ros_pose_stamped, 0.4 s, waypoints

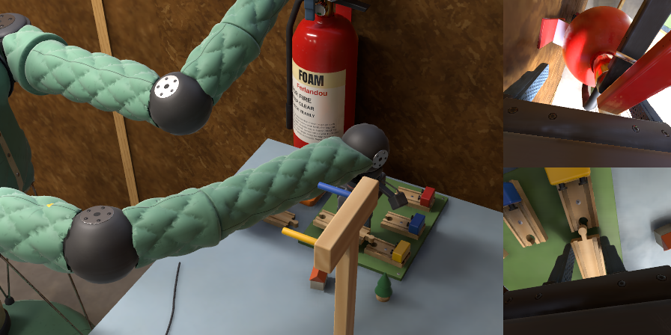R 933 99 38, 0 1 -100, -24 -97 -1, 39. L 732 496 308, 0 0 -100, 0 -100 0, 110. Camera 1148 -987 1109, -29 72 -63, 94 34 -4
right_pose: {position: {x: 0.9326, y: 0.0995, z: 0.0385}, orientation: {x: -0.993, y: 0.120, z: 0.000, w: 0.003}}
right_gripper: {position: 0.0390}
left_pose: {position: {x: 0.7323, y: 0.4964, z: 0.3084}, orientation: {x: 1.000, y: 0.000, z: -0.001, w: 0.000}}
left_gripper: {position: 0.1100}

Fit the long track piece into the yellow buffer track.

right_pose: {position: {x: 0.9389, y: 0.0957, z: 0.0375}, orientation: {x: -0.993, y: 0.120, z: -0.001, w: 0.003}}
right_gripper: {position: 0.0294}
left_pose: {position: {x: 0.7321, y: 0.4960, z: 0.3087}, orientation: {x: 1.000, y: 0.000, z: 0.000, w: 0.000}}
